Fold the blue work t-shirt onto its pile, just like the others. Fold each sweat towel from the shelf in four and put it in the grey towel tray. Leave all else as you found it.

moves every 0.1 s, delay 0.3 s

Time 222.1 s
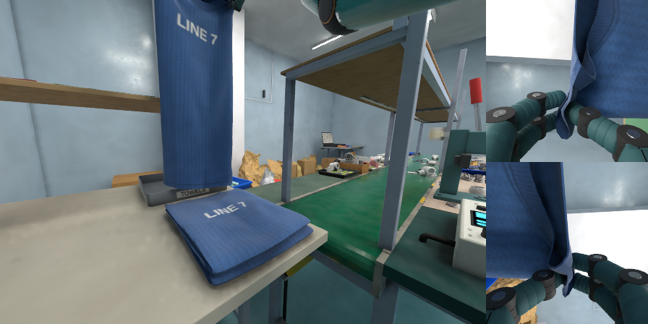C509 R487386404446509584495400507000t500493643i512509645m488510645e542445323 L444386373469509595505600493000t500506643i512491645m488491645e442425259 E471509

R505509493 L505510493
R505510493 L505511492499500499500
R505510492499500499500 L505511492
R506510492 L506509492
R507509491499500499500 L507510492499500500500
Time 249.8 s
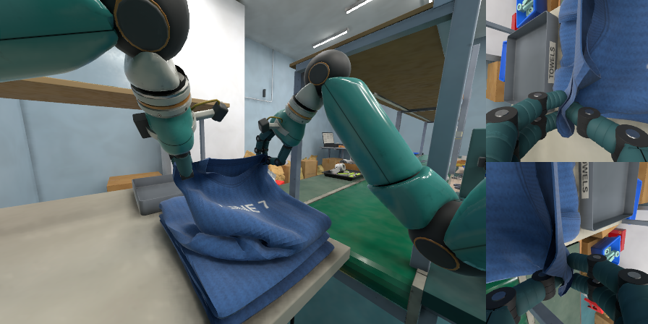C508 R512514362466573559457432560000t500493643i512508645m488509645e570531301 L468515331489570570543567439000t500506644i512492646m488491646e407491263 E472509

R494506508492500495500e498485513 L494506508493500494500
R494507508493500495500e497485512 L494508508493501494500
R494507508493500495500e496486512 L494507508493501494500
R495508508493500495500e495486512 L493507507493500494500
R494508508493500495500e495486511 L494508508493500494500t500489495
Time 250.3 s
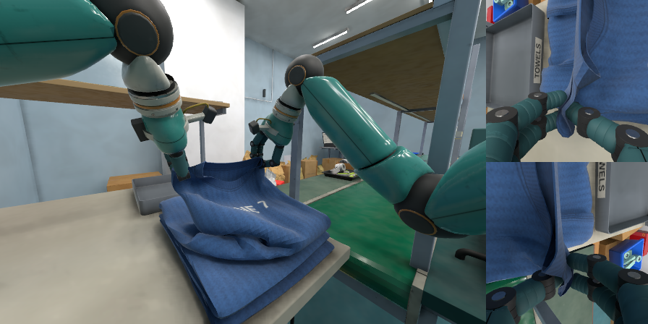C508 R509518365473583549452444568000t500493643i512508644m488508645e570523308 L466518335496579562548556432000t500506644i512492646m488491646e406492262 E471509

R494507508493500495500e494485511 L494507509493500495500
R494508508492500495500e493485511 L494508508493501494500
R494508509493500495500e492486510 L493508508494501494500
R494507509493500495500e491485509 L493508509494500495500
R493508509493500495500e490485509 L493508509493500495500
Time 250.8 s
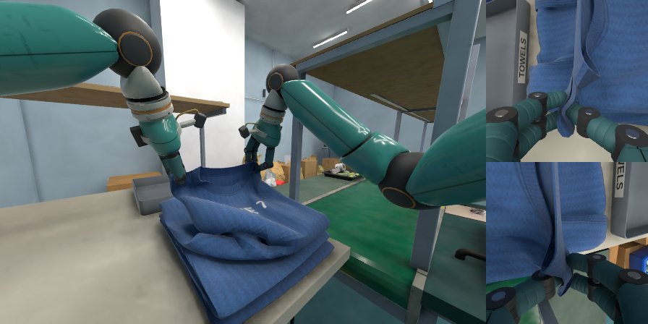C508 R507523369481591536448459575000t500493643i512508644m488508645e567515315 L463522339505586550552540425000t500506644i512492646m488491646e407493262 E472509

R494509509493500495500e489485509 L493508509493500494500
R494510509493500495500e490484509 L493509509494500494500
R493508509493500495500e490481510 L493509509494500494500
R493509510493500495500e488481509 L493510510494501494500
R493510510493500495500e485481508 L493510510494501494500
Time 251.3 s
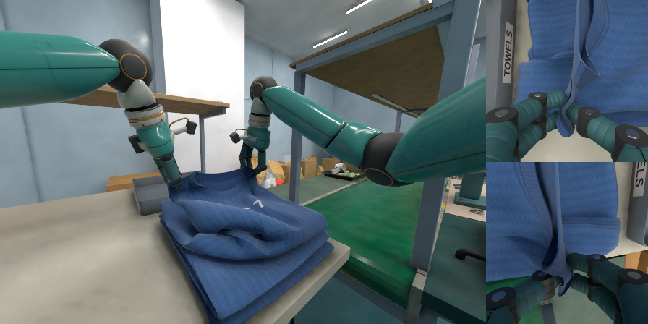C508 R503528375491597522444477580000t500493643i512508644m488508645e561507320 L459528344516591538556523420000t500506644i512492646m488491646e408493263 E472509

R492510511493500495500e481484506 L492510510494500494500
R492511511493500495500 L491511510493499494500
R492511510493500496500 L492511510494500494500
R493509510494500496500t500510495 L493509510495500495500
R494509508495500496500 L494509509495500496500
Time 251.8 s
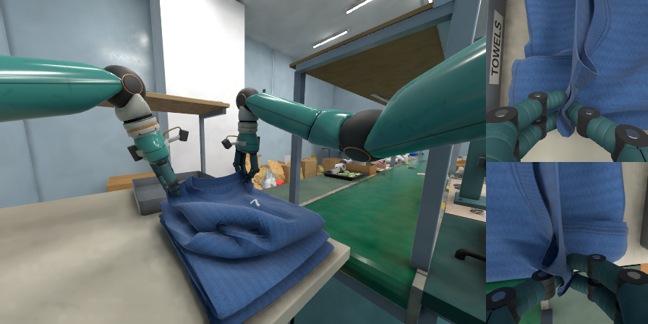C508 R499534380501600508443494582000t500492643i512508644m488508645e551498324 L456534350526593525557506418000t500506644i512492646m488492646e413493265 E471509

R495508507496500497500 L494507507496500496500
R496507506497500498500 L495505506497500497500
R496505504498500498500 L496505504498500498500
hold
L500501501
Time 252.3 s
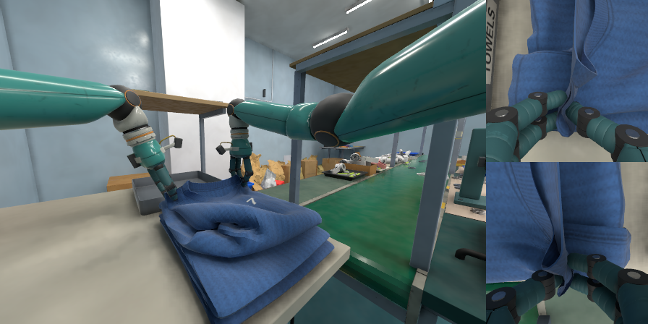C508 R497537384506600499443504582000t500492643i512508644m488508645e539491325 L453537353533593518557496418000t500506644i512492646m488492646e421489269 E471509

hold
L500500500
hold
hold
L500499500
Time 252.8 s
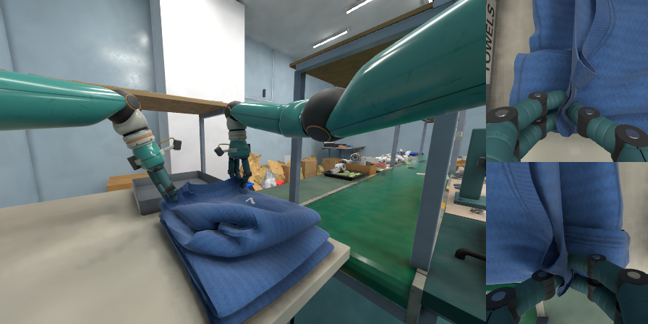C508 R496538384507600499443505582000t500492643i512508644m488508645e537490325 L453538354533593518557495418000t500506644i512492646m488492646e422489270 E471509

R501496500502500501500 L500495500502500502500
R501490499505500503500 L501490499505500504500
R502484498508500506500 L502485497507500506500
R503482497509500507500 L503482496508499508500
R504480496510500507500 L503481496509499508500
R503480496510500507500 L503480496510500508500
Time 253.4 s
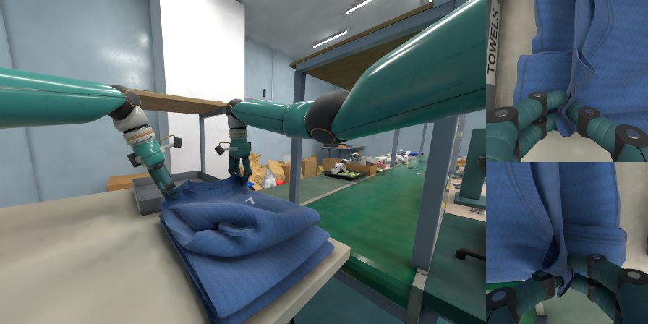C508 R496535384504600504443499582000t500492643i512508644m488508645e544493325 L453535354530593522557501418000t500506644i512492646m488492646e418490268 E471509

R503480497510500507500 L502479496510500508500
R503481497510500507500 L502480496509500508500e488492496
R503481496510500508500 L503481496509500508500
R503481496509500508500 L503481497509500508500
R502484498508500506500 L502484497507500506500
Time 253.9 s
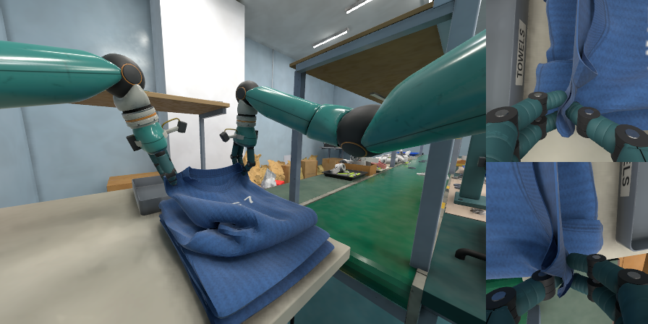C508 R498524382491597524445476580000t500493643i512508644m488508645e557498324 L454524352516591539556525421000t500506644i512492646m488492646e410489265 E472509

R501488499506500504500 L502488498505500505500
R501494499503500502500 L501494499503500503500
hold
hold
hold
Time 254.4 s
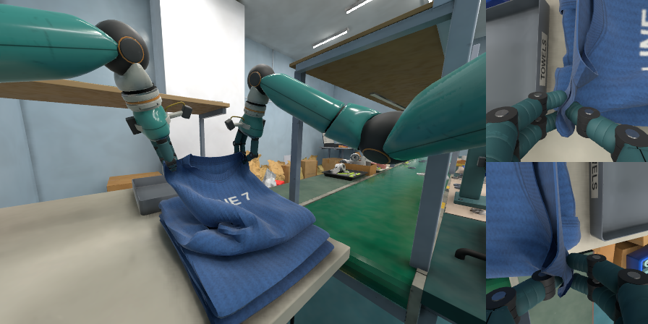C508 R499516381481591538448458575000t500493643i512508644m488508645e564500323 L455516351505586551552542425000t500506644i512492646m488492646e407486264 E472509

hold
L500499500
hold
hold
Re494506498
Re486515496
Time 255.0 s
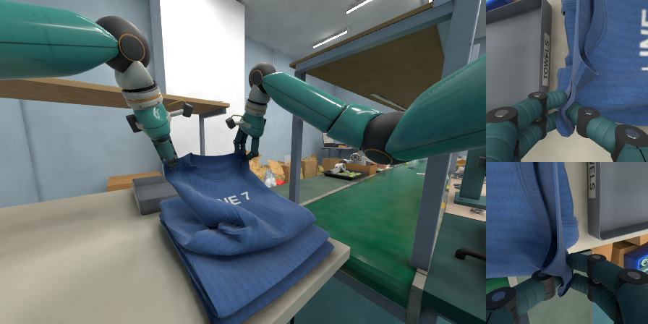C508 R499516381481591538448458575000t500493643i512508644m488508645e564500322 L455515351505585552552542426000t500506644i512492646m488492646e407486264 E471509

Re481519494
Re480518493
Re482514494
hold
hold
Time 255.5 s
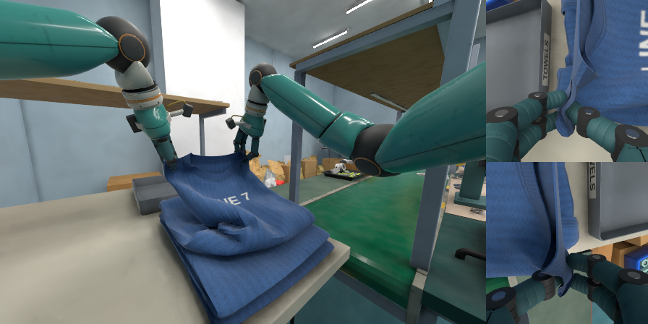C508 R499515381480591538448458574000t500493643i512508644m488508645e557507320 L455515351505585552552542426000t500506644i512492646m488492646e407486264 E472509

hold
hold
hold
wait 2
R501495499503500502500 L500495498503500503500
R503488497507500505500e513504498 L502489496507500505500
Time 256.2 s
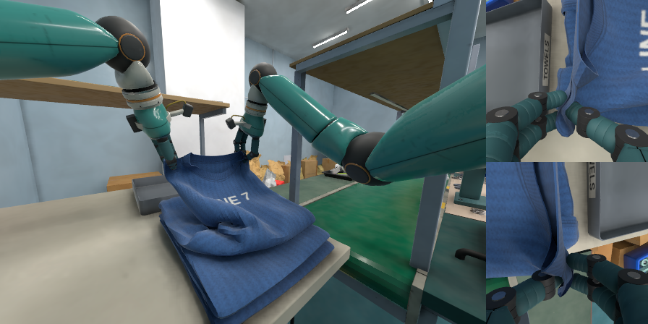C508 R499516381481591538448458575000t500493643i512508644m488508645e555509320 L455515351505585552552542426000t500506644i512492646m488492646e407486264 E472509

R504483494510500507500e521504497 L504483494510500507500
R504480493511500508500e521505495 L505480493511500508500
R504479493511499509500 L504479493512500509500
R504480493512499509500 L503480493512500509500
R504480493512500509500 L504481493511500509500
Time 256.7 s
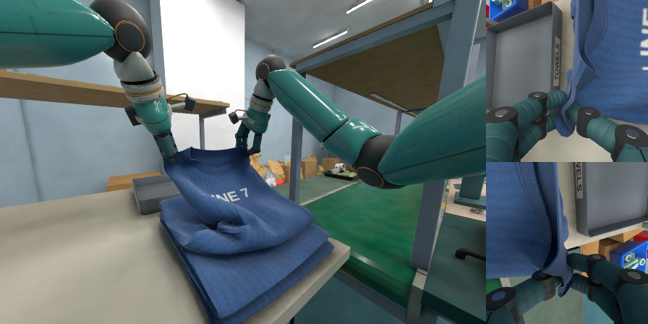C508 R500509379473583549453444568000t500493643i512508644m488508645e562510318 L456509349498578563547556432000t500506644i512492646m488492646e405484263 E471509

R504480493511500508500 L504480493511500508500
R503482495510500507500 L503482494510500507500m500510496
R502487496508500506500 L502487496508500506500
R501493498 L502493498504500504500
R501498500501500501500 L501497499
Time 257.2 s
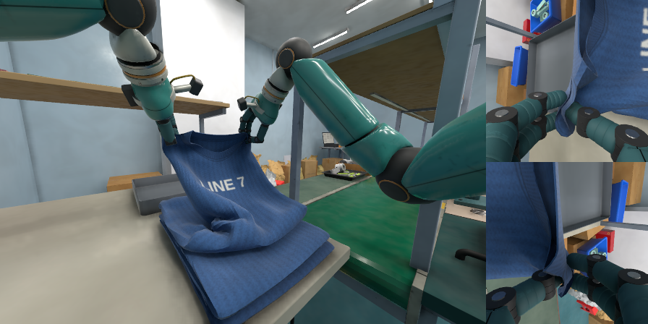C508 R502497376460564566463423552000t500493643i512508644m488508645e568516314 L458497345487560579537577448000t500506644i512492646m488492646e403482262 E471509

hold
R500500500 Li500510496
hold
hold
B499500500
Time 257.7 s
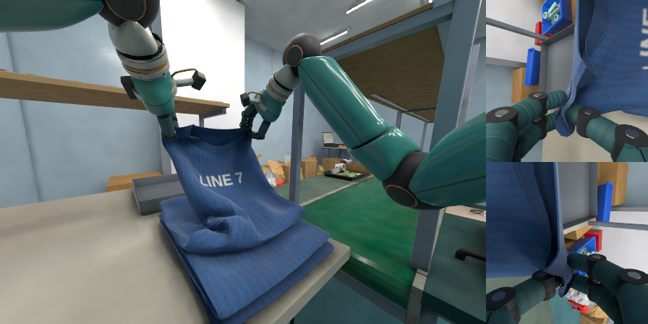C508 R502496375459562567465421551000t500493643i512508644m488508645e569517313 L458496345485558580535579449000t500506644i512492646m488492646e403481262 E472509

B494499500
B486498500
R501499498 B477497500
L502499498501500500500 B468496500
L501499498 B460495500
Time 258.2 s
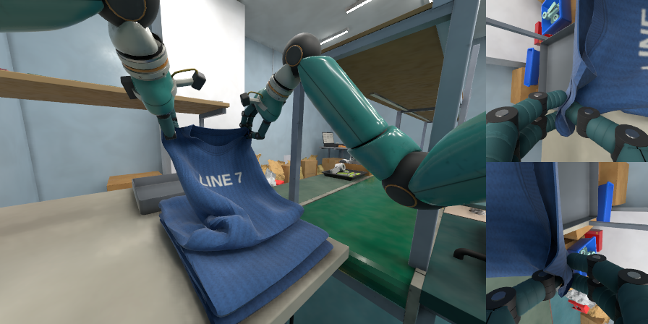C508 R503496374459562567465422551000t500493643i512508644m488508645e571517311 L459496343486558580535579449000t500506644i512492646m488492646e405481260 E472509

B453494500
B447493500
B442492501
B438492501
B434492500
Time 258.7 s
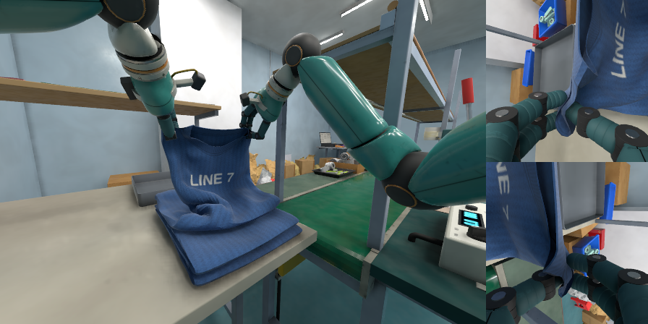C509 R509499367458562566464421550000t500493643i512508644m488508645e576519309 L466499335484558580536579450000t500506644i512492646m488492646e411484254 E472509

B432491500
B431491500
B431491500
B432491500
B435491501
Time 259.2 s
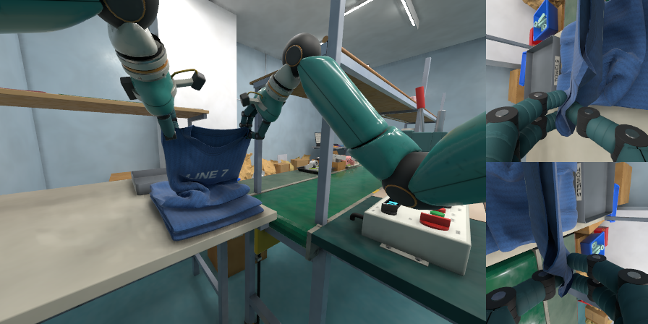C508 R510498362457562566463421550000t500493643i512508644m488508645e577519305 L467498330483558580536579451000t500506644i512492646m488492646e412484249 E472509

B439492501
B442493500
B448493500
B455494500
B462495500
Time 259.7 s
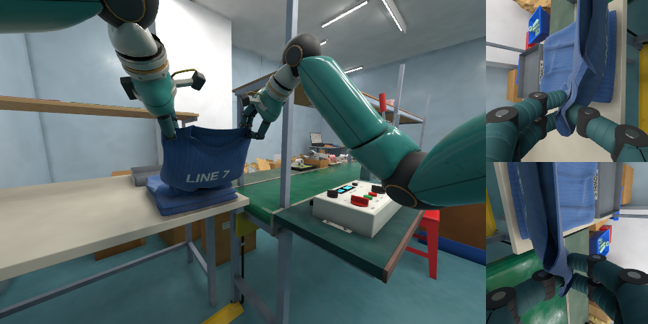C508 R507498367457562566463421549000t500493643i512508644m488508645e575518310 L465498335483557580537579451000t500506644i512492646m488492646e411483253 E471509

B470496500
B478497500
B486498500
hold
hold
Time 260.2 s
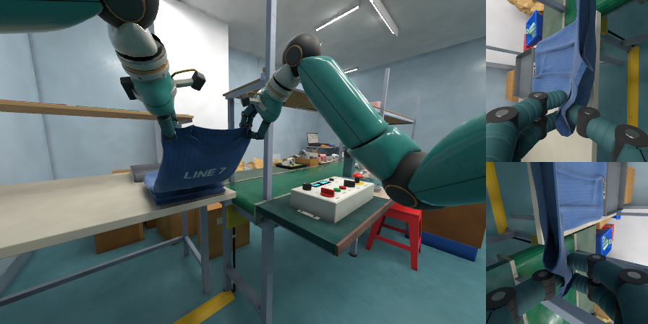C508 R504491372457561566463421549000t500493643i512508644m488508645e572512313 L461491340483557580537579451000t500506644i512492646m488492646e408477256 E471509

hold
hold
hold
hold
hold
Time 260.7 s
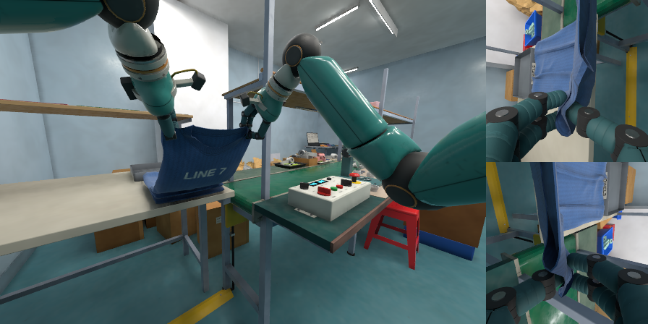C509 R505497374458562566464421550000t500493643i512508644m488508645e573518313 L462497343484558580536579450000t500506644i512492646m488492646e408483259 E472509

hold
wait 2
R502505498502500501500 L502505498502500501500
R505511495504500502500 L505511496503500503500
R507517492505500504500 L508517493505500504500
R509521491507500505500 L509520491507500505500
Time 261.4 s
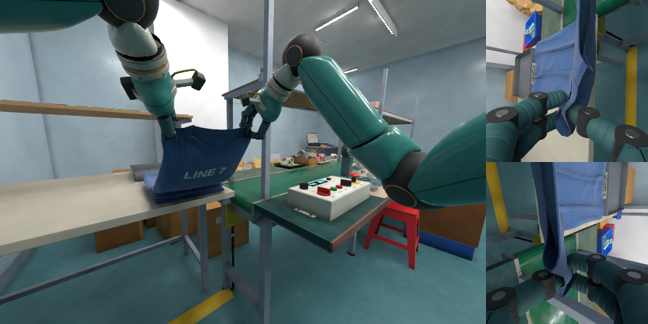C509 R505498374457561567464421549000t500493643i512508644m488508645e574519313 L462498343484557581536580451000t500506644i512492646m488492646e408483259 E471509

R509525491508500506500 L509525490507500505500
R509525491508500506500 L509525491508500506500
R509525491508500506500 L509525491508500506500e504516498
R508525491508500505500 L508525491507500506500e504515498
R507526492508500505500 L507525492507500506500e505516498
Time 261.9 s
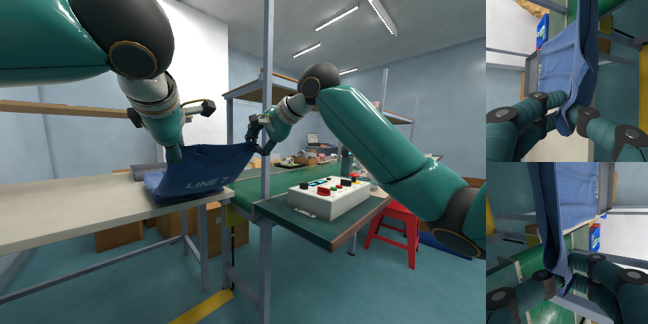C509 R509509370452548574472412539000t500493643i512508644m488508645e583533298 L466509338479545587528588461000t500506644i512492646m488492646e410492258 E472509

R507527493508500506500 L507527493507500505500e506518497
R507526493508500506500 L506526494508500505500e507518497
R507527493507500505500 L506527493507500505500e507518497
R506528494507500505500 L506527494507500505500e508518497
R505526495507500505500 L504526495507500505500
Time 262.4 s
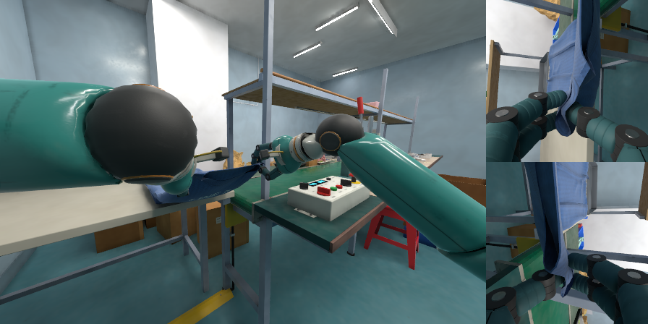C509 R513523366448531580482405525000t500493643i512508644m488509645e590545276 L470523334475530592519595474000t500506644i512492646m488492646e413501257 E472509

R504521495506500504500 L503521496506500505500
R503515497504500503500 L502515497504500503500
R501508498502500502500 L501508498
L501503499
hold
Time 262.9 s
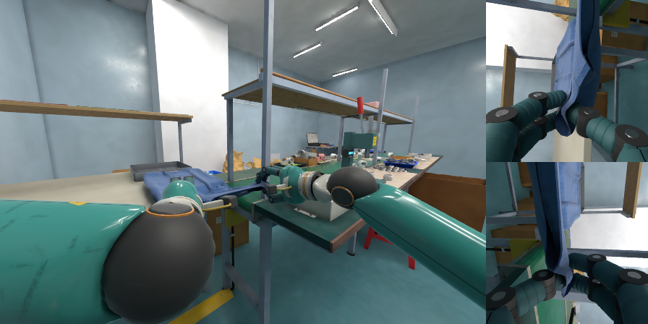C509 R515534363446518583489402515000t500493643i512508645m488509645e592549260 L472534332473517595511598486000t500506644i512492646m488492646e417510255 E472509

hold
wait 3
R500493501498500498500 L500492500498500499500
R499485502495500496500 L499484501495500497500e495488504
R498477503493501495500 L498477503492500495500e493482505
R498473504491501494500 L497475504490500493500e492482504
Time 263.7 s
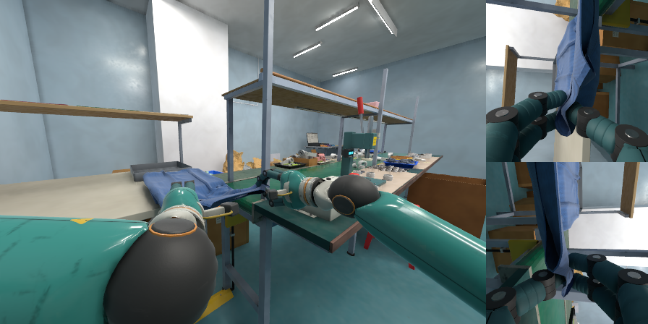C509 R515535363447518583490402515000t500493643i512508645m488509645e592549261 L472535332473517595511598485000t500506644i512492646m488492646e417510255 E472509

R497471505490500493500 L497472505490500492500e492481504
R496472505489500492500 L497472505490500493500e493481504
R496472506489500492500 L496472506490500493500e494481504
R495473507489500492500 L495473507490500493500e495481504
R494474509489500492500 L494474508490500493500e495482503
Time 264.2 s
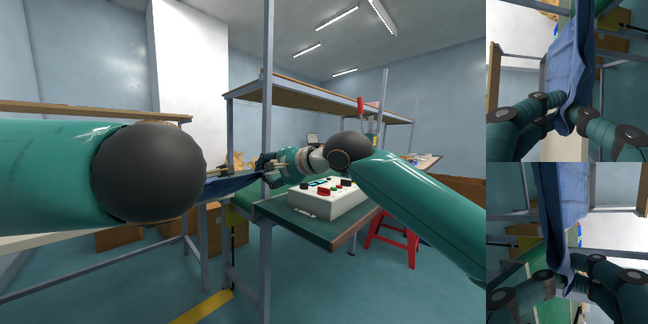C509 R514521365450538578478408531000t500493643i512508645m488509645e590542281 L471521334477537590522592468000t500506644i512492646m488492646e413500258 E472509

R493474510490500493500 L493475510491500493500e496482503
R494479508492500494500 L494479509492500493500
R496485506494500495500 L495485506494500495500
R498491504496500498500 L497491503497500498500
hold
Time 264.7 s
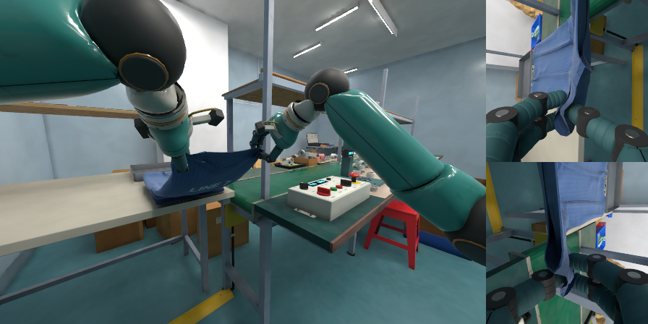C509 R511508369457558569466419547000t500493643i512508645m488509645e583528304 L468508338483555582534581453000t500506644i512492646m488492646e411491259 E472509

L500500500500500500500
hold
hold
hold
Re494504499
Re483510497
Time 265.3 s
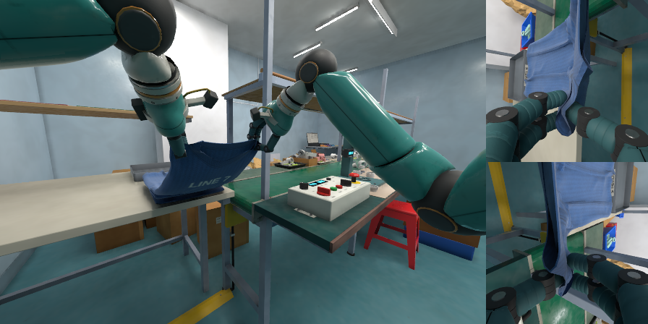C509 R510506370458561567464421550000t500493643i512508645m488509645e581525307 L467506339484557580535579450000t500506644i512492646m488492646e411489260 E471509

Re475514495
Re473514494
Re473513494
R500500500500501499500
hold
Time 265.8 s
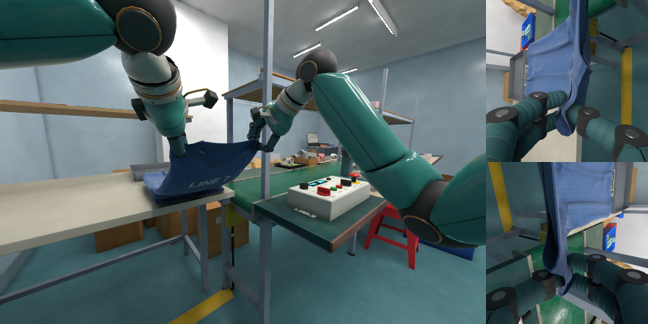C509 R510506370458561567464421550000t500493643i512508645m488509645e572530305 L467506339484557580535579450000t500506644i512492646m488492646e411489260 E472509

hold
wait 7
B501500500
B505501500
B513502500
R499501501 B523503500
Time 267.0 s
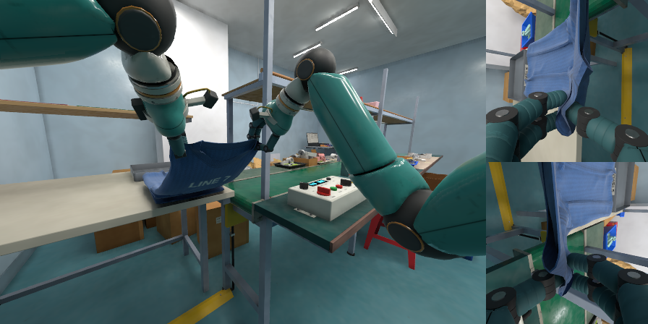C509 R510506370459562567464421550000t500493643i512508645m488509645e568531304 L467506339484557580535579450000t500506644i512492646m488492646e411489260 E471509

B532504500
B540505501
B547507501
B553508501
B559508500
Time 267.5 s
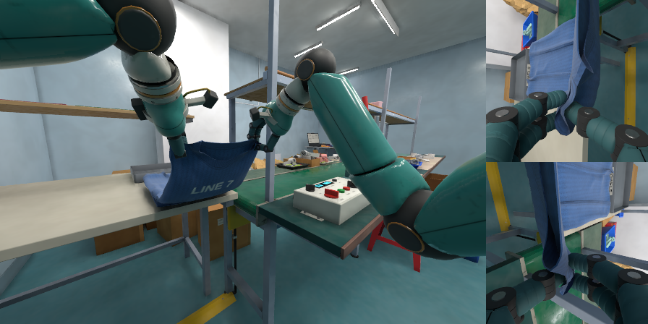C509 R502508378458561567463421550000t500493643i512508645m488509645e560534313 L460508346483557580536579451000t500506644i512492646m488492646e404491267 E471509

B563508500
B566509501
B568510501
B569510501
B569510501
